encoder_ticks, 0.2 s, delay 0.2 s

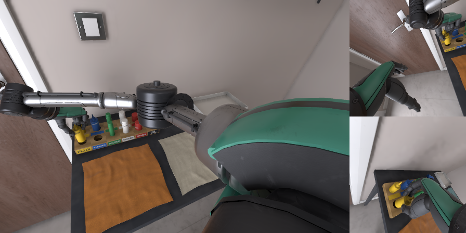R joints 80 19 -79 64 40 -105 111, 617 -180 95, -2 -3 -100, 32 -95 2, 21, tips 14 27 124, 24 63 125, 6 63 125, -10 42 56, -22 41 51. L joints 73 39 -65 124 43 -98 71, 461 64 192, 0 0 -100, -100 0 0, 96, tips 15 12 123, 21 -106 124, 4 -106 125, -13 -107 122, -28 -104 102. Torso joints 259. Base. Head -50 35. Camera 104 -68 523, 45 -63 -63, -76 -64 8
2964,2262,1146,2777,2499,851,3310,21,14,27,124,24,63,125,6,63,125,-10,42,56,-22,41,51,2878,2488,1305,3456,2539,933,2857,96,15,12,123,21,-106,124,4,-106,125,-13,-107,122,-28,-104,102,259,0,0,2048,1476,2451

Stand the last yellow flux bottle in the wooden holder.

2958,2274,1149,2795,2497,856,3321,7,15,38,121,23,58,124,6,57,123,-10,42,56,-21,41,52,2878,2487,1305,3456,2539,933,2858,96,15,12,123,21,-106,124,4,-106,125,-13,-107,122,-28,-104,102,259,0,0,2048,1476,2451
